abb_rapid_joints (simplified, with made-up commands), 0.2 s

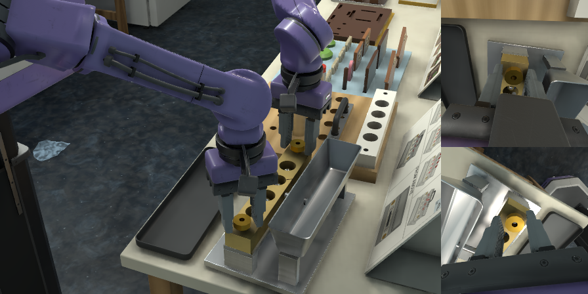R joints 114 -7 44 71 117 68 78, 527 40 110, 0 0 -100, -66 -75 0, 37. L joints 128 39 29 103 99 62 -65, 504 267 109, 0 0 -100, 100 5 0, 37. Torso joints 817. Base. Camera 901 -550 724, -47 68 -57, 83 55 -3
T_ROB_R: MoveAbsJ [114.1,-7.4,43.6,71.5,117.0,67.5,77.7], v10, fine, tool0;
T_ROB_R: g_MoveTo 36.6;
T_ROB_L: MoveAbsJ [128.2,39.1,28.6,102.6,99.4,62.4,-65.2], v10, fine, tool0;
T_ROB_L: g_MoveTo 36.6;
Set_torso [816.7];
Set_base [0.0,0.0,0.0];

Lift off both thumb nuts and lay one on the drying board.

T_ROB_R: MoveAbsJ [115.5,-9.2,40.6,71.2,122.5,65.9,108.2], v60, fine, tool0;
T_ROB_L: MoveAbsJ [127.6,39.9,29.4,102.6,98.3,63.0,-97.2], v20, fine, tool0;
Set_torso [817.5];
